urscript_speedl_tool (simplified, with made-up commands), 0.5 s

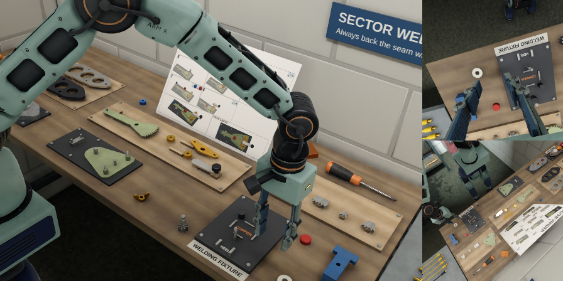R 157 680 647, -1 100 0, -77 -1 63, 50. Base. Camera 798, 2 58 82, 100 -4 0

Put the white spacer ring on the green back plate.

speedl(in_tool([0.011, -0.092, 0.125, 0.00, 0.00, 0.00]), a=5)
rq_move(162)
set_base([0.000, 0.000, 0.000])
